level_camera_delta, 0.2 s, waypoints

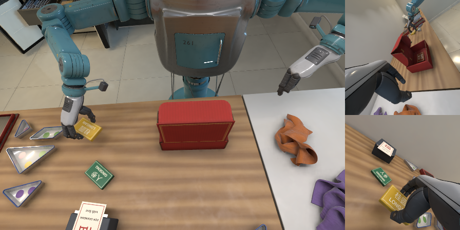R -345 530 295, 0 100 0, -48 0 -88, 52, tips 15 13 125, 21 80 125, 4 80 125. L 318 441 357, -7 100 -5, 83 9 56, 14, tips 15 -27 125, 15 -67 126, 7 -43 74. Base. Camera 633, -6 84 53, 100 7 0

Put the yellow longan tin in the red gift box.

R536496518499469500486t502527495i500482497m500489498 L500500500500500500499t500500500i500500500m500500500 B500500500
